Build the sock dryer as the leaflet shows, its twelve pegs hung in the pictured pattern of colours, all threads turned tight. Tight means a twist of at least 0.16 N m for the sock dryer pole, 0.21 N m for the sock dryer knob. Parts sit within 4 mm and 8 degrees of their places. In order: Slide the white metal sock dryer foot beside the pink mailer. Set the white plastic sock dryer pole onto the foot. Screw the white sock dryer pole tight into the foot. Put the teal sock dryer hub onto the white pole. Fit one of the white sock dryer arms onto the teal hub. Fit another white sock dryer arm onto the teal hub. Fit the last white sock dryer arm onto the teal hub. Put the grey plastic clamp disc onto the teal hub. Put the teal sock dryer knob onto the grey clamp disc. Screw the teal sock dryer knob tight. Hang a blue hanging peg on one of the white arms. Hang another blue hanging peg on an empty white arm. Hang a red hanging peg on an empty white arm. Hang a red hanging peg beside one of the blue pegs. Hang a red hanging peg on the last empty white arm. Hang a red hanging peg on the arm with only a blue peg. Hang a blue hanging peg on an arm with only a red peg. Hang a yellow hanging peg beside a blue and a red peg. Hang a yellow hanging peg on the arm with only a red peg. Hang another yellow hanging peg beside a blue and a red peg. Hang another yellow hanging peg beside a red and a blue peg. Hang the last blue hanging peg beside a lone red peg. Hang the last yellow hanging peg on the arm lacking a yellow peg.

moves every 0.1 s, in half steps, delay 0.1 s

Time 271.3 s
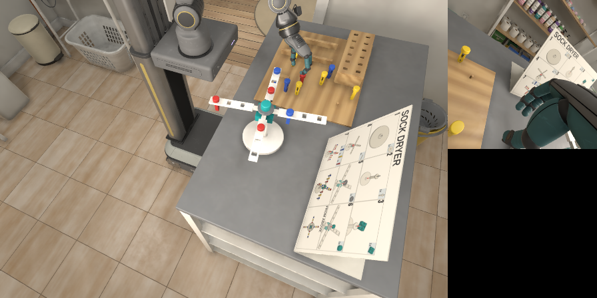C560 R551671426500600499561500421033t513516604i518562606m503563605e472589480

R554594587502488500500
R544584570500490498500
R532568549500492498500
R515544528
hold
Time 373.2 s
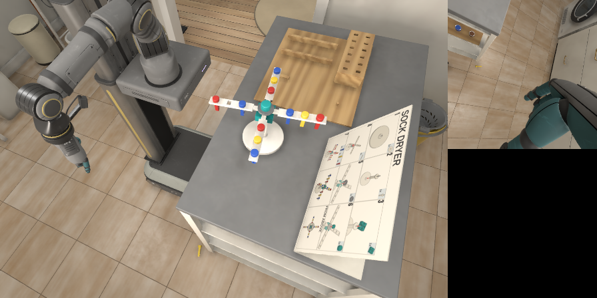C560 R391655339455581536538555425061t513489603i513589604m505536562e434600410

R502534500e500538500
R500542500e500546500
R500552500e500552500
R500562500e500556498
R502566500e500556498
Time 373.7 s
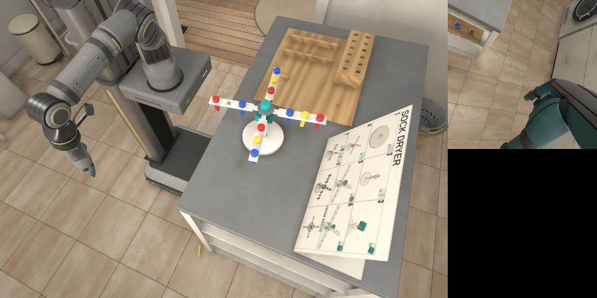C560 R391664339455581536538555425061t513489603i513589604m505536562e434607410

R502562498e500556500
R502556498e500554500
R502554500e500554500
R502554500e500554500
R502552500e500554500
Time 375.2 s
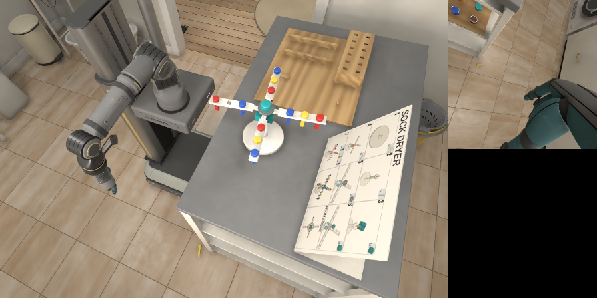C560 R391699339455581536538555425061t513489603i513589604m505536562e435641410

R500554500e500554500
R502552500e500554500
R502552500e500554500
R502552500e500554500
R500552500e500554500
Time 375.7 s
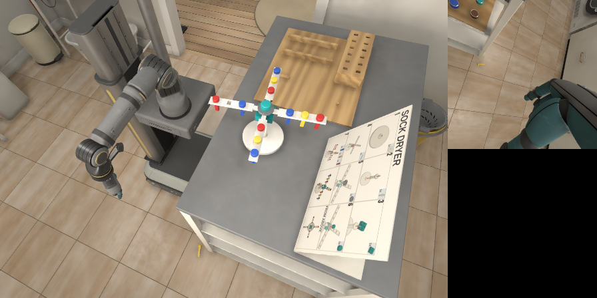C560 R391710339455581536538555425061t513489603i513589604m505536562e435652410

R500552498e500554500
R500552498e500554500
R502552500e500554500
R502548500e500554502
R502538500e498552502
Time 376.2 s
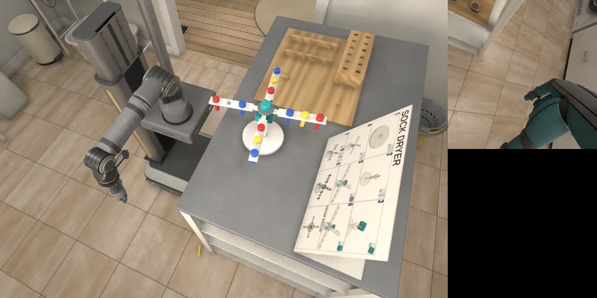C560 R391721339455581536538555425061t513489603i513589604m505536562e434664410

R502528500e498538500
R500516500e500524500
Re500508500
hold
hold
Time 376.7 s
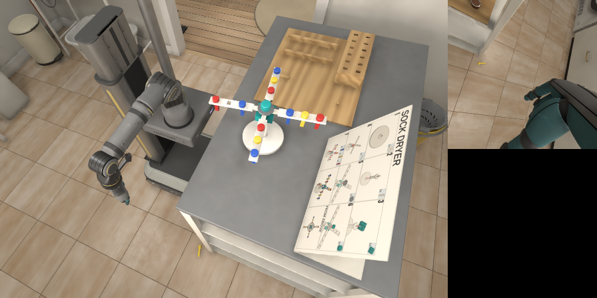C560 R391725339455581536538554425061t513489603i513589604m505536562e434671410

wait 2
R502506500
R502514500e500514500
R502524500e500526500
R502534500e500540500
R502544500e500548500
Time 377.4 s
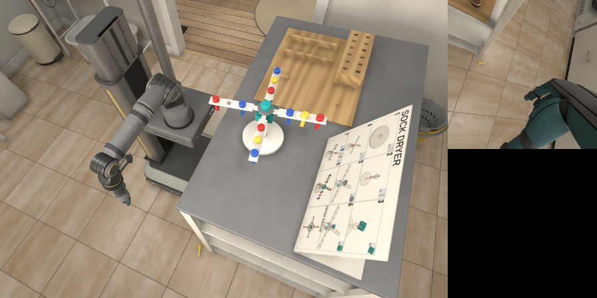C560 R391728339455581536538555425061t513489603i513589604m505536562e434672410

R502554500e500554500
R500564500e500558498
R500568500e500558498
R500566500e500558498
R502560498e500556500
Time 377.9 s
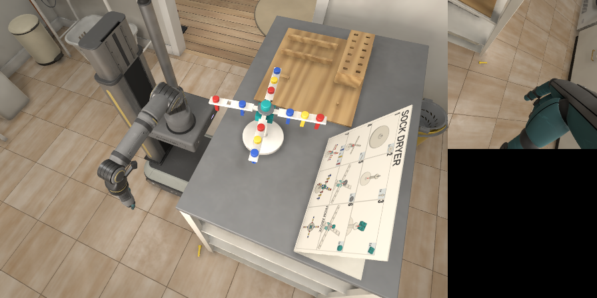C560 R391740339455581537538555425061t513489603i513589604m505536562e434683410

R502556498e500556500
R502556500e500556500
R500556500e500556500
R500554500e500556500
R500554500e500556500
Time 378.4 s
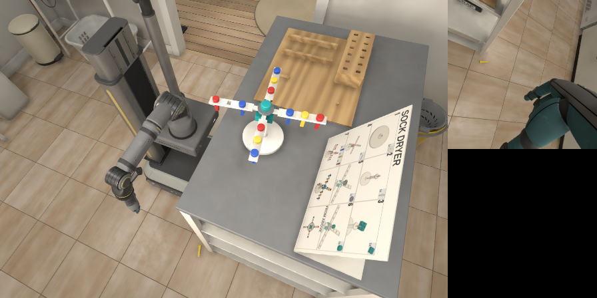C560 R391752339455581536538555425061t513489603i513589604m505536562e434695410

R502554500e500556500
R502556500e500556500
R502554500e500556500
R500554500e500556500
R500556500e500556500
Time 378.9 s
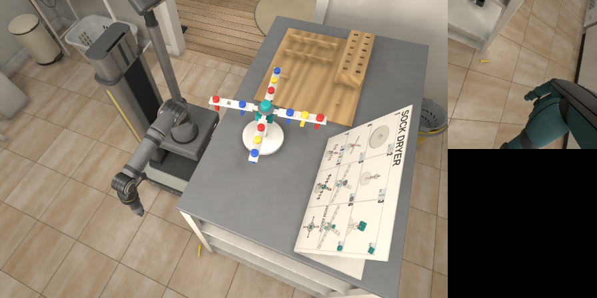C560 R391764339455581536538555425061t513489603i513589604m505536562e434706410

R500554500e500556500
R500554500e500556500
R502554500e500556500
R502556500e500556500
R502556500e500556500
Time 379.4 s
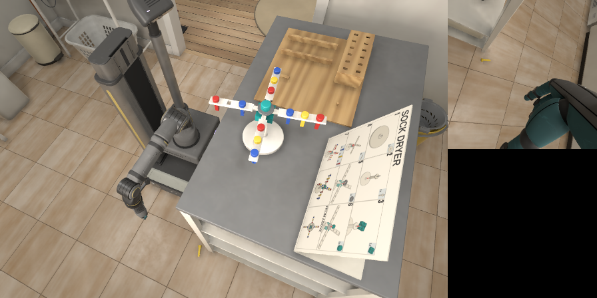C560 R391775339455581536538555425061t513489603i513589604m505536562e434718410

R500554500e500556500
R500556500e500556500
R500556500e500556500
R500556500e500556500
R500552500e500556500
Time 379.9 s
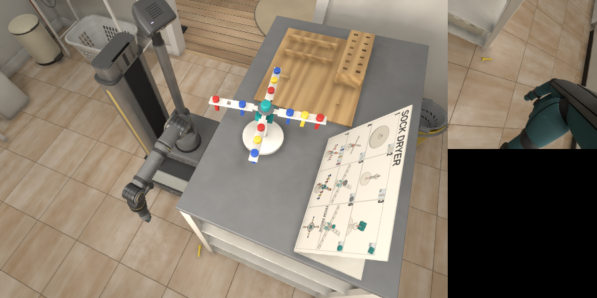C560 R391787339455581536538555425061t513489603i513589604m505536562e435730410

R502546500e498556500
R502538500e498550500
R502528498e498538500
R500516500e500522500
R500508500
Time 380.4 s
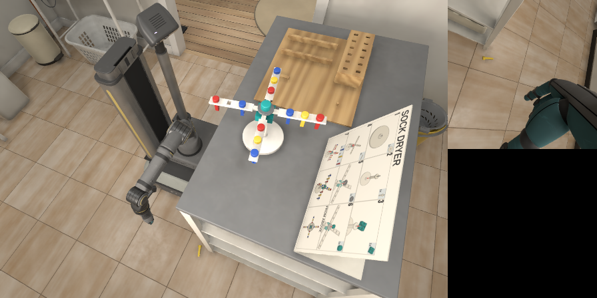C560 R391795339455582536538554425061t513489603i513589604m505536562e434740410

hold
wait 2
R500502500
R496508498500500502500
R485522493499500506500
R467546487499500514500e493510485
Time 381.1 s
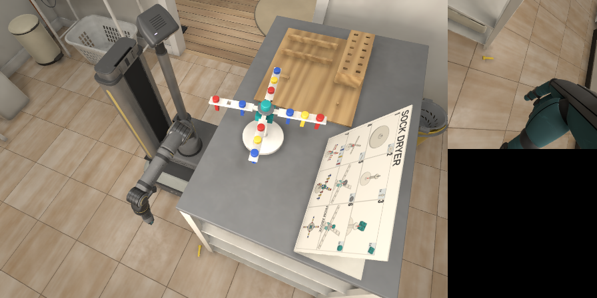C560 R391796339455581536538555425061t513489603i513589604m505536562e434742410

R448574481500498520500e486518477
R430602479500494526500e481524468
R416628478499490532500e476532460
R407652481497484534500e468540455
R405674485497476534500e458548452
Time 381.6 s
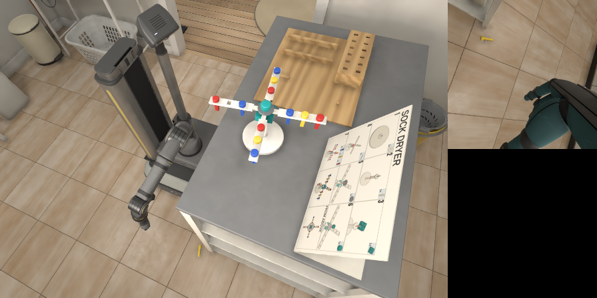C560 R379812335443574535532559426061t513489603i513589604m505536562e432746404

R414694492493468529500e448554453
R432708502490460523500e438560456
R463716507485454515500e429564461
R504706498477448506500e431566465
R554682477466440497500e439568470
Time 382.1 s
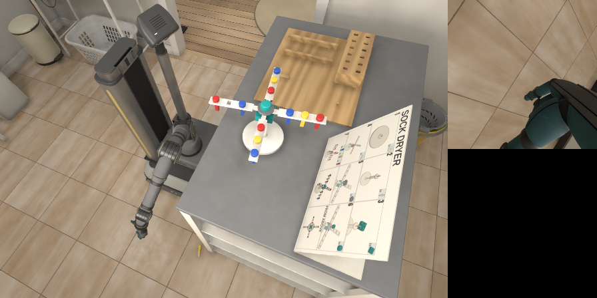C560 R362850333424562518535563430061t513489603i513589604m505536562e421757394

R607652456457430484500e452564475
R657626453455424468500e464562481
R696606466458422452500e469560483
R710584492467426441500e475556486
R696564512479430442500e483554486
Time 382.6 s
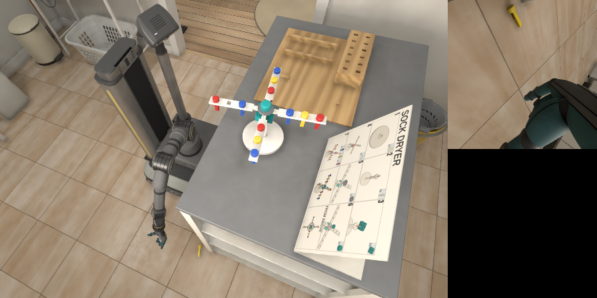C560 R383882325435569467571539442061t513489603i513589604m505536562e412771389

R666550530491434451500e493548487
R631542542500440462500e501544488
R600534546505450470500
R574526543506460476500
R551518533505472484500
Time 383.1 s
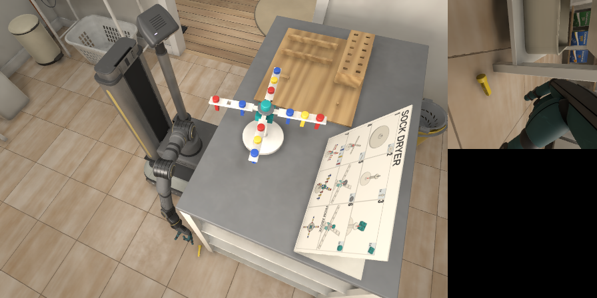C560 R417894329481579442597507478061t513489603i513589604m505536562e411780386

R530510523505482490500
hold
hold
hold
hold
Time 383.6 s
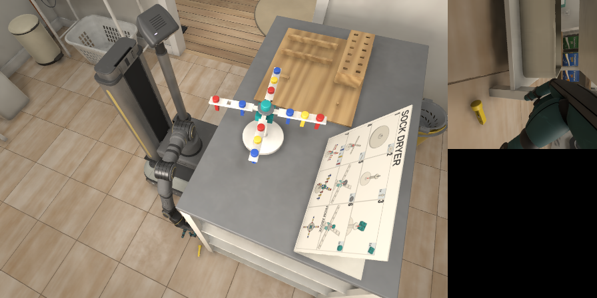C560 R424896334495582443600500491061t513489603i513589604m505536562e411783386

R508516501t500509501i500496501
R516532500t500515501i500490501
R522544500t500515501i500488501
R524546500t500512500i500487500
R524548500t500512500i500487500
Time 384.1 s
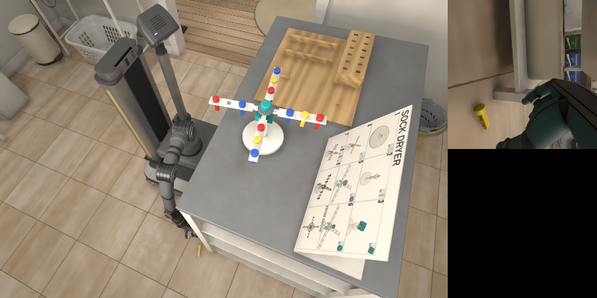C560 R427901334495582443600500491041t513504605i513578605m505536562e412786385

R524548500t500506500i500488500
R524550500t500506500i500494500
R524548500i500496500
R524548500
R522544502t500499500
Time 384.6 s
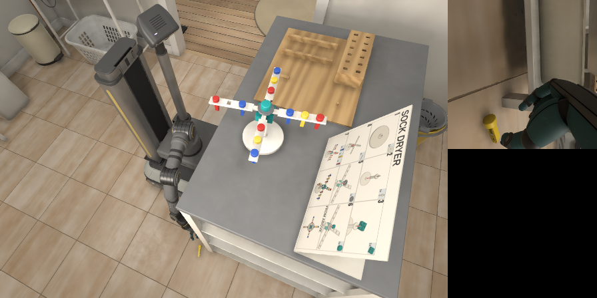C560 R432911334495582443600500491025t513513605i513565605m505536562e414796384

R514530501t500504499i500494499m500500499
R508516501t500501500i500499500m501500500
Rt500506499i500495499m500500499
Rt499500500i500502500m500500501
hold
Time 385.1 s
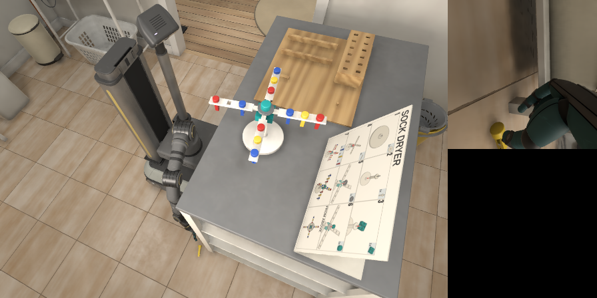C560 R434916334495582443600500491019t513517604i513561605m505536562e415802384

Ri500503501
R499506494
R496518484t500499500
R492532475
R493538471
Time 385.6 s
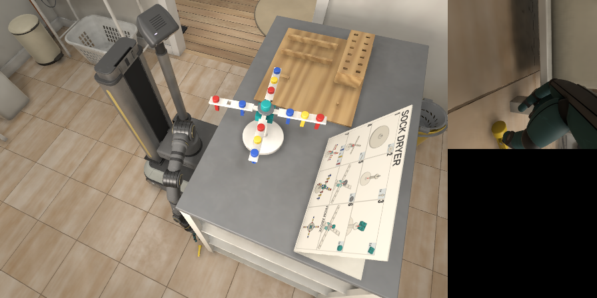C560 R434918332495582443600500491022t512516604i513564605m505536563e415803385

R494538473t500506500i500494500
R496534476t500510500i500489500
R496526480t500504500i500496499m500500499
R497516488i500498499m500501500
Rt500503500i500497500
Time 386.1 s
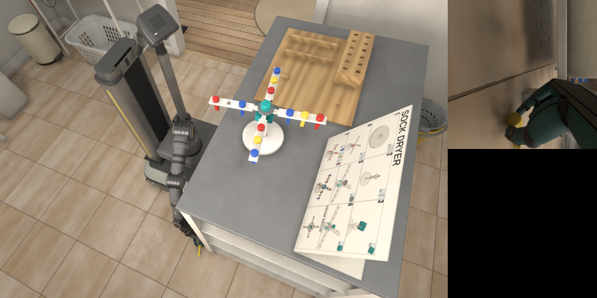C560 R433925327495582443600500491012t513522604i513556605m505536562e416814387

Rt500503500i499497500
Rt500504500i500497500
Rt500502499m500499500
Rt501506498i501494498m500499498
Rt501507498i501493498m500500497
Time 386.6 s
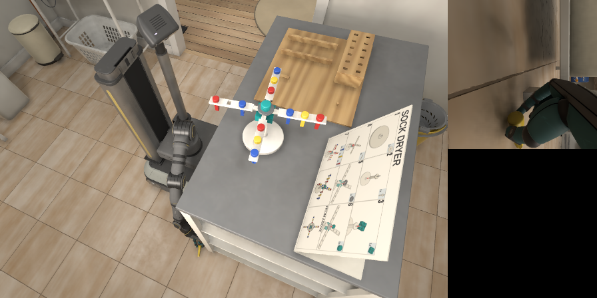C560 R432926327495582443600500491011t512523604i513555605m505537562e417815387

R500496500t501508498i501492498m500500497
R500480500m500500497
R500462500m500500497
R496446502i501493498
R490440503
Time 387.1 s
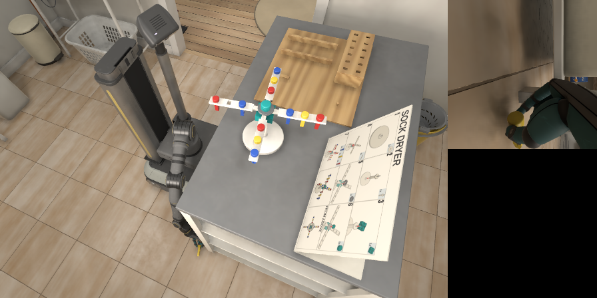C560 R432922327495582443600500491009t513523604i513554605m505537558e416812386

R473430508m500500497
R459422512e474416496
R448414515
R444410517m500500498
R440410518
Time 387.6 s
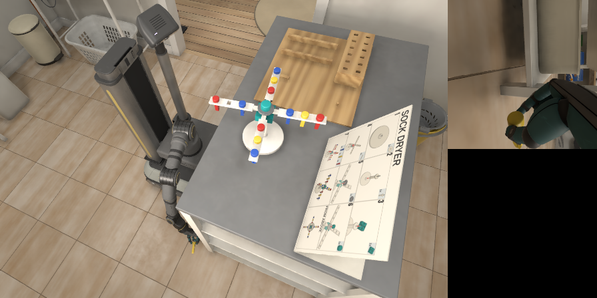C560 R426907329494582443600500491009t513523604i513554605m505537555e413796384

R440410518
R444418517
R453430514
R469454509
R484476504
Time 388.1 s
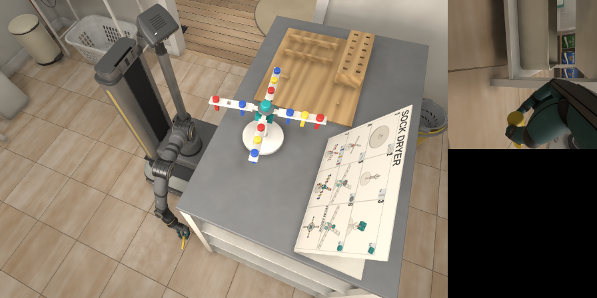C560 R414890332495582443600500491008t513524604i513553605m505537553e409780387

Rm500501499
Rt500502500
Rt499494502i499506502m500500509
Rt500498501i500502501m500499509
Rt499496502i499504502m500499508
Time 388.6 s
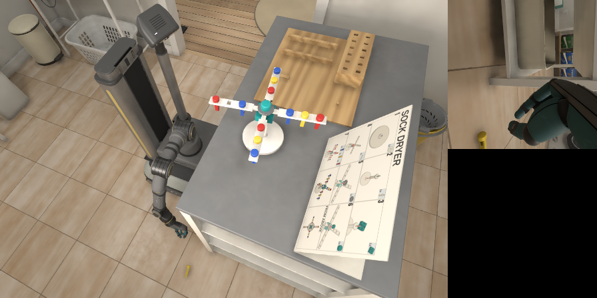C560 R413888333495582443600500491002t513528603i513550604m506537557e409777387

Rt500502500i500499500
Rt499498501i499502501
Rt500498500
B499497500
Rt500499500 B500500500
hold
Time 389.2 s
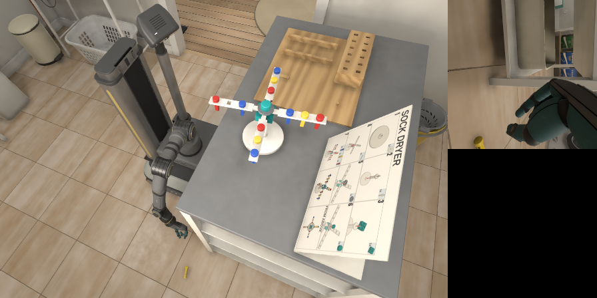C560 R413888333495582443600500491006t513526604i513553606m506536562e409778387

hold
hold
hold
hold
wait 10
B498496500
